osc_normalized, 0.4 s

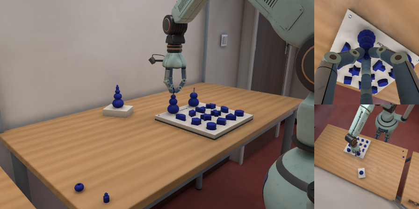R 545 -165 122, 0 0 -100, 5 -100 0, 8, tips 0 -13 146, 11 6 146, -10 4 146. Base. Camera -130 612 365, 67 -68 -29, -71 -70 0

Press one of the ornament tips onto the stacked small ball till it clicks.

[-0.002, -0.001, -0.036, 0.000, 0.000, 0.000, 1.00, 0.000, 0.000, 0.000, 0.000, 0.000, 0.000, 0.000, 0.000, 0.000, 0.000, 0.000, 0.000]
